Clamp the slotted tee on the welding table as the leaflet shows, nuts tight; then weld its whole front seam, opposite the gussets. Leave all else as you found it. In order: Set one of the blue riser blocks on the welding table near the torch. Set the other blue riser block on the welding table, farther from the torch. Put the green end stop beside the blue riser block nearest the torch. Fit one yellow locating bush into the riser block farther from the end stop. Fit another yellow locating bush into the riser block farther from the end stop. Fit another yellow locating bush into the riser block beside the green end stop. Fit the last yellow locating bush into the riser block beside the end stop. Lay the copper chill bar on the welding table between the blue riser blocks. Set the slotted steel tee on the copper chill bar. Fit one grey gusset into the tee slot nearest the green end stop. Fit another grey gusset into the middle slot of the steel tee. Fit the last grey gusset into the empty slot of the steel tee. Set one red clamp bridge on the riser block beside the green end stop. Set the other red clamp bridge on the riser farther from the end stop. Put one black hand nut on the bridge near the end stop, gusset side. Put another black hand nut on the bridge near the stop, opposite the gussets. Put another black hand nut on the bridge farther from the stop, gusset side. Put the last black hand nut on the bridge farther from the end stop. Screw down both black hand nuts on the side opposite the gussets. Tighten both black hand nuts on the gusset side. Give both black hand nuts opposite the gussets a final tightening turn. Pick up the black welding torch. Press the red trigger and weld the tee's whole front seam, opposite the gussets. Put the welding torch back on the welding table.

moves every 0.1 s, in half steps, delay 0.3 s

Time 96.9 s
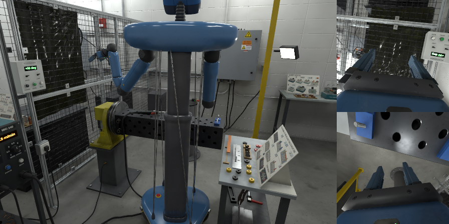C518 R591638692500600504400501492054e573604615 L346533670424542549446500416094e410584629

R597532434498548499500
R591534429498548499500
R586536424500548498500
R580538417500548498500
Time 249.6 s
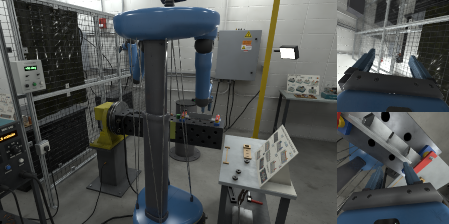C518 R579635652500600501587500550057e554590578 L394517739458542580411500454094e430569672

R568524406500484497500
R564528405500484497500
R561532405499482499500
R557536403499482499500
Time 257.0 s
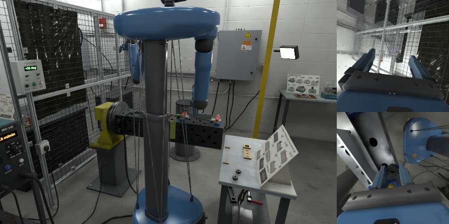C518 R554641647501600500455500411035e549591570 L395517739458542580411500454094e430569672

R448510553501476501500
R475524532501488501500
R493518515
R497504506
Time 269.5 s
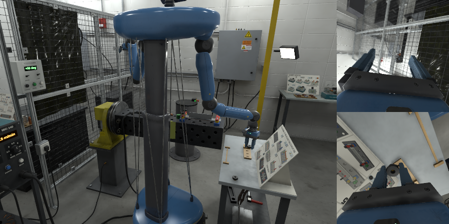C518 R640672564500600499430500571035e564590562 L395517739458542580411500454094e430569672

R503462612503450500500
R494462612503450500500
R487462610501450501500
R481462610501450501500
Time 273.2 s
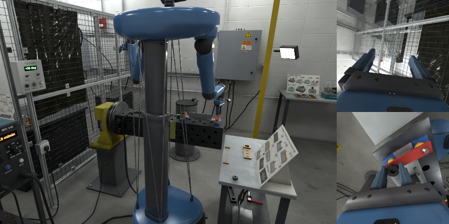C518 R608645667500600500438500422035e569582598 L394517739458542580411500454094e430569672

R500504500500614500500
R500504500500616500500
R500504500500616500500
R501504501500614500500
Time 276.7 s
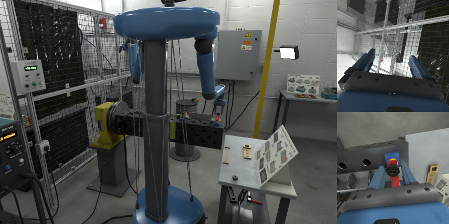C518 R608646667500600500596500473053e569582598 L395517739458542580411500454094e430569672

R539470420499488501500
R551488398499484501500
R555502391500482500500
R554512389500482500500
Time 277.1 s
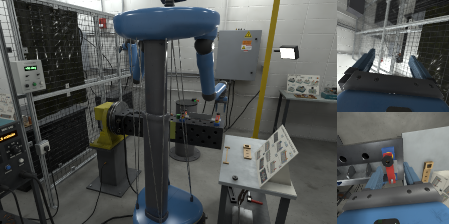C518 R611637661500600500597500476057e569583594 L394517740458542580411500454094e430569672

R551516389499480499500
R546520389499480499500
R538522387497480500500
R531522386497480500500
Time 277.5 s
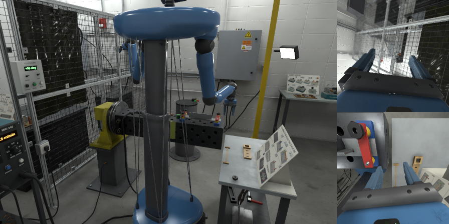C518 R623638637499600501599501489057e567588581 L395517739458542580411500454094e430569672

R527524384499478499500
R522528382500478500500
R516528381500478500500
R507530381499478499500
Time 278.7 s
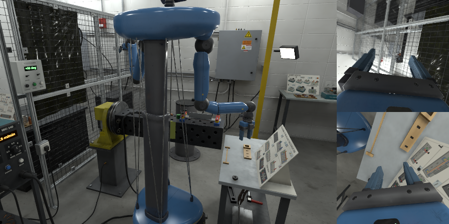C518 R629656561500600501592500539057e551592562 L395517739458542580411500454094e430569672

R442548403499474501500
R438550407497472500500
R433554411497472500500
R435556418499474501500
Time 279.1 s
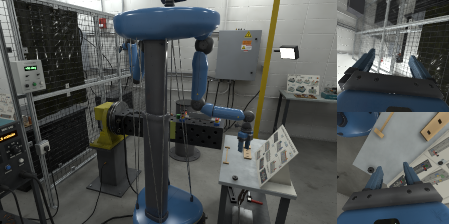C518 R619665538500600501582499557057e545591563 L395517739458542580411500454094e430569672

R443556424499476501500
R460552436497480500500
R480544450497486500500
R493526470
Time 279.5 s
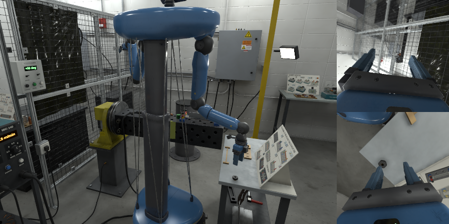C518 R605677520500600501569499572057e545591565 L394517739458542580411500454094e430569672

R497510489499498501500
hold
hold
R501520501
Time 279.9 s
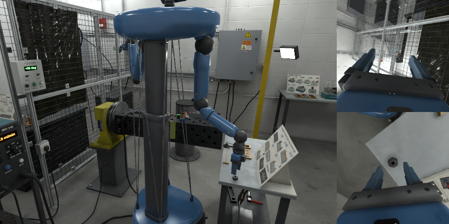C518 R601685511500600500563500578057e550592562 L395517739458542580411500454094e430569672

R504540501
R506546500
R501542499499498499500
R500534500
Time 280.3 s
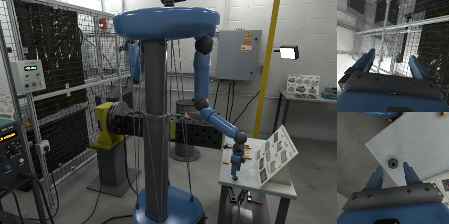C518 R601688511500600500563500578057e550592561 L394517739458542580411500454094e430569672

R500524500
hold
hold
R500500500
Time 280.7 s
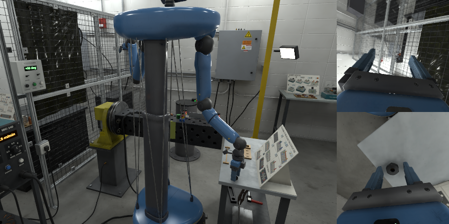C518 R602696511500600499562500578057e554591557 L395517739458542580411500454094e430569672

R500500500500500500460
R500500500500500500460
R500500500500500500460
R500500500500500500460
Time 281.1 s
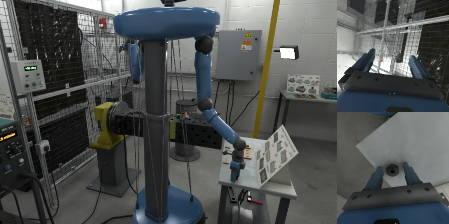C518 R601697511500600499562500578057e555591556 L394517739458542580411500454094e430569672

R500500500500500500463
hold
hold
hold
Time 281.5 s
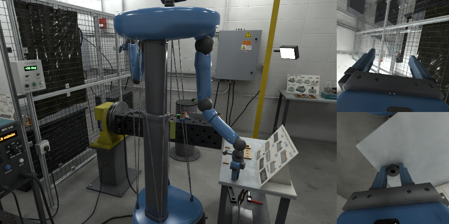C518 R601697511500600499562500578035e555591556 L395517739458542580411500454094e430569672

R507472502500496500500
R520446509500488500500
R545440529500466500500
R570446549501446501500
R580450562501436501500
R578454572503432500500
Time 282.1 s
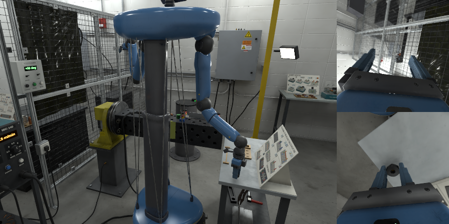C518 R603692512500600499559501581035e553591559 L395517739458542580411500454094e430569672

R574456582501432499500
R568456587501434499500
R559456593503434500500
R551458598501434501500
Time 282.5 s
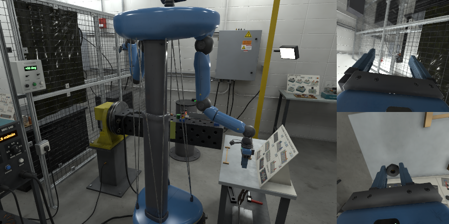C518 R619680525500600499517501598035e554591560 L394517739458542580411500454094e430569672

R542458604500436500500
R535460605501436499500
R527460608503436500500
R518460611501436501500
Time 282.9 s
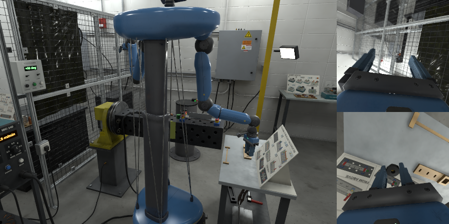C518 R632671545500600499468501595035e557591560 L395517739458542580411500454094e430569672

R508462612501438501500
R500462612501438501500
R490462613501438501500
R483464611501438501500
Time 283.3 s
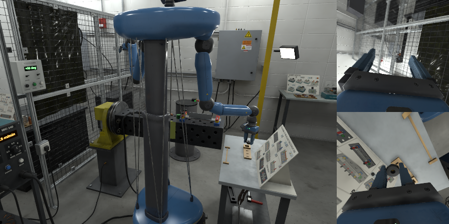C518 R638662568500600499428501569035e559591563 L395517739458542580411500454094e430569672

R474464611501438501500
R467464610501440501500
R459466604503440500500
R450466601503440500500
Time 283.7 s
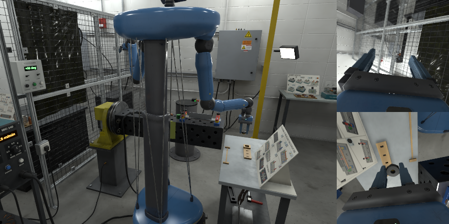C518 R637654592500600499404500529035e561591566 L395517739458542580411500454094e430569672

R443466600500440500500
R436468595499440501500
R429470591501440501500
R425472587501440501500
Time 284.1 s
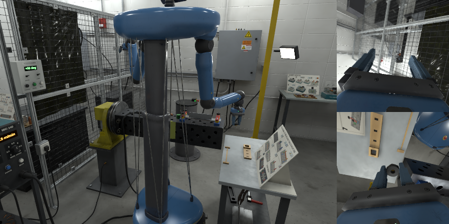C518 R628647615501600500401501484035e562590570 L395517739458542580411500454094e430569672

R421476577501442501500
R425484564501448501500
R447504543500464503500
R470520524500480503500
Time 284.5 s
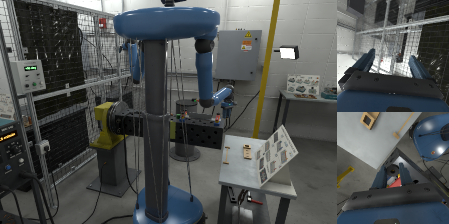C518 R613640635501600499418500443035e561590575 L395517739458542580411500454094e430569672

R487518510501490501500
hold
hold
hold
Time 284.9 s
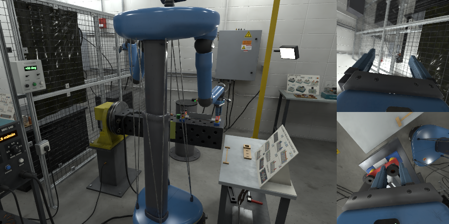C518 R601640645500600499437499422035e559590578 L394517739458542580411500454094e430569672

hold
R499500499
R500504497500502500500
R500508497
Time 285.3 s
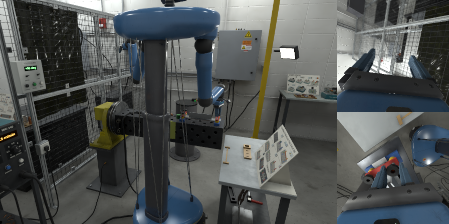C518 R601641646500600500439500421035e559590578 L395517739458542580411500454094e430569672

R501510499
R500510500
R500510500
R499510499
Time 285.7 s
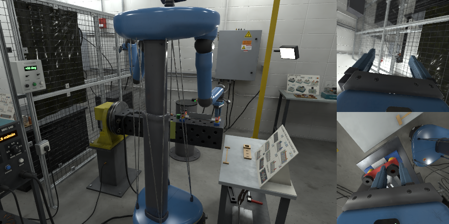C518 R601642645500600500438500422035e559590577 L394517739458542580411500454094e430569672

R499510499
R500508500
hold
hold
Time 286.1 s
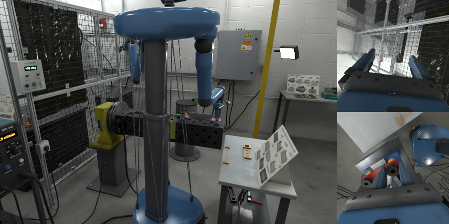C518 R601645645500600500438500422035e559590577 L395517739458542580411500454094e430569672

hold
R500504500500548500500
R500504500500598500500
R500504500500614500500
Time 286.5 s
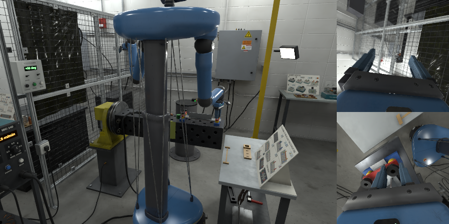C518 R601645645500600500438500422035e559590577 L394517739458542580411500454094e430569672

R500504500499614499500
R500504500499616499500
R501504501501618499500
R501504501501616499500
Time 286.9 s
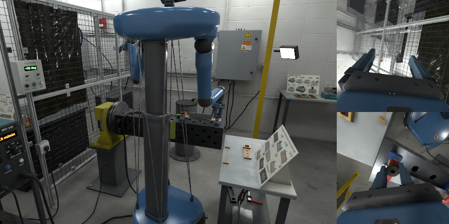C518 R601645645500600500405500468035e559590577 L394517739458542580411500454094e430569672

R503504500500616500500
R503504500500616500500
R503504500500616500500
R503504500500616500500
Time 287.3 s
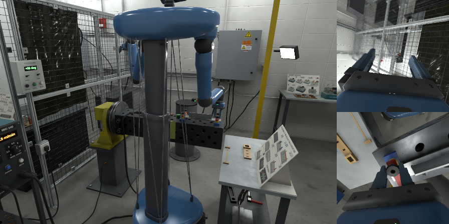C518 R600645645500600500420500561035e559590577 L394517739458542580411500454094e430569672

R503504500499618499500
R503504500499616499500
R504504499500616500500
R503504497500616500500
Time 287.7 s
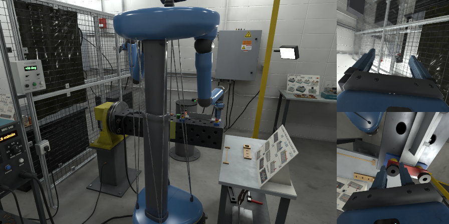C518 R600645645500600500496500600035e559590577 L394517739458542580411500454094e430569672

R503504497499616499500
R503504497499616499500
R503504497500618500500
R503504497500618500500
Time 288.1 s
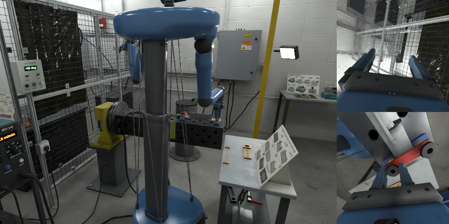C518 R600645646500600500574500568035e559590577 L394517739458542580411500454094e430569672

R503504497499608499500
R501504496499568499500
hold
hold
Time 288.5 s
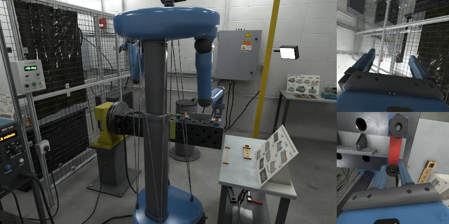C518 R600645646500600500599500487035e559590577 L394517739458542580411500454094e430569672

R500504497500502500500
hold
hold
R500500500
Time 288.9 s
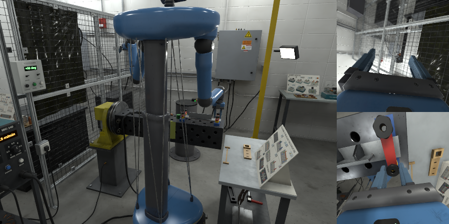C518 R601645646500600500595500468035e559590577 L394517739458542580411500454094e430569672

hold
hold
hold
R501500499500500500512
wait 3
R500500500
hold
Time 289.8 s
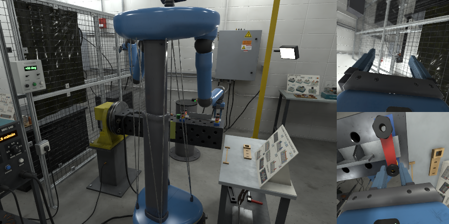C518 R601645646500600500595500468035e559590577 L394517739458542580411500454094e430569672

R500500500500496500500 L501500499500500500460
R499500499499462499500 L519512488499500496460
R500502497499420499500 L543526472499502490460
R500502497500398500500 L568542467500502483500
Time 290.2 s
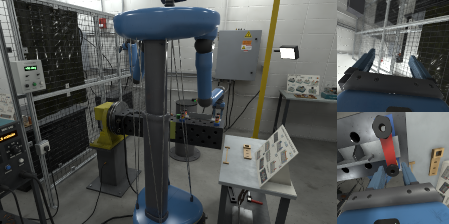C518 R601645646500600500595500468047e559590577 L395517739458542580411500454094e430569672

R501502499499394501500 L587558469498504475500
R501500499499392501500 L592574480493504470464
R500500500500390500500 L589584494489502466500
R500500500500390500500 L589586500488502464500
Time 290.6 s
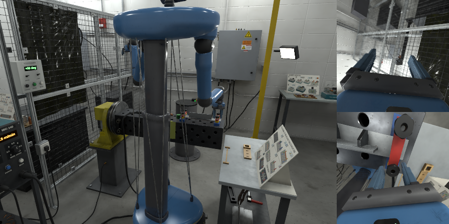C518 R600646645501600500598499518047e559590577 L403523735462545581411507454083e435573669

R500498500500392500500 L592582500488500464500
R500498500500392500500 L595578494488500464500
R499500499499392501500 L599572487488498464500
R499500499499392501500 L601568480486498466500
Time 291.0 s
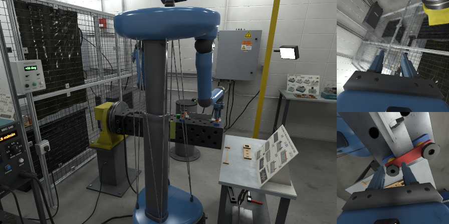C518 R601646645501600500562500578047e559590577 L421538732474556578414523455047e445581660

R500500500500392500500 L601566475485496467500
R500500500500392500500 L601564469484496469500
R500498500500392500500 L601562463484494469500
R500498500500392500500 L598558458482492470500
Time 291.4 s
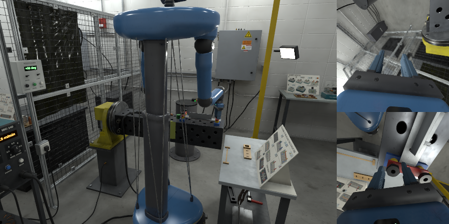C518 R600646645500600500475500597047e559590577 L445557730492569571424542450047e454586650

R500500500500390500500 L597556451482492470500
R500500500500392500500 L594552445481490471500
R500498500500392500500 L594550439479490473500
R500498500500392500500 L593548435476488476500
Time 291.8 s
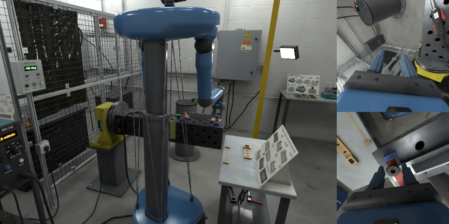C518 R601646645500600500412500547047e559590577 L467570722505578562438551440047e460589639

R500500500499392499500 L587550432476486478500
R500500500499392499500 L580560430472486483500
R499500499499392501500 L570570432469486488500
R499498499499392501500 L563576433468486492500
